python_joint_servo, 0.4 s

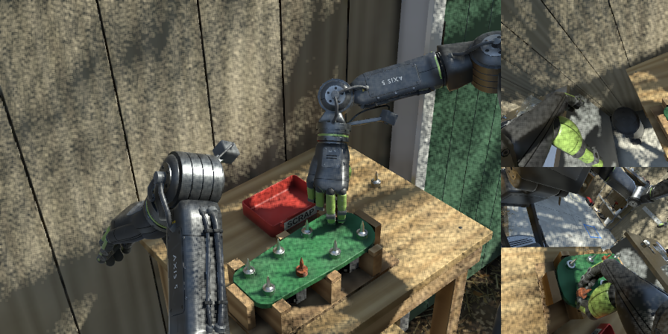R joints 114 46 -123 87 -33 72 92, 451 -202 87, -1 1 -100, -35 94 1, 16, tips 16 31 124, 23 61 125, 6 62 124, -10 41 65, -21 40 59. L joints 91 39 -54 93 63 -102 43, 549 203 258, 0 0 -100, -100 0 0, 96, tips 15 12 123, 21 -106 124, 4 -106 125, -13 -107 122, -28 -104 102. Torso joints 348. Base. Camera 32 691 918, 46 -67 -59, -85 -53 -6
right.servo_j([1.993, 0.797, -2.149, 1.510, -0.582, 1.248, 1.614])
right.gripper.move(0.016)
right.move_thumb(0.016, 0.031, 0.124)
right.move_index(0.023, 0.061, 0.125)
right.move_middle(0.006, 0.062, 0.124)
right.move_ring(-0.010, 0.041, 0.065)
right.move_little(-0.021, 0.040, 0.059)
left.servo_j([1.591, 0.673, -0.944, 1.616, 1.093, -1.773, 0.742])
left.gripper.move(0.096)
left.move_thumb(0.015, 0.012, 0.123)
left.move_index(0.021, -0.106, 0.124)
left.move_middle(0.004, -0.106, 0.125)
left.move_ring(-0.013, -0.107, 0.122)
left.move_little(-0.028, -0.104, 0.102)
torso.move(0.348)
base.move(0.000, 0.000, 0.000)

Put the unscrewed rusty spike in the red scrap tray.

right.servo_j([1.897, 0.632, -2.064, 1.311, -0.620, 1.601, 1.194])
right.gripper.move(0.001)
right.move_thumb(0.017, 0.053, 0.115)
right.move_index(0.021, 0.051, 0.121)
right.move_middle(0.005, 0.052, 0.120)
right.move_ring(-0.010, 0.040, 0.061)
right.move_little(-0.020, 0.040, 0.056)
left.servo_j([1.590, 0.674, -0.944, 1.617, 1.093, -1.772, 0.742])
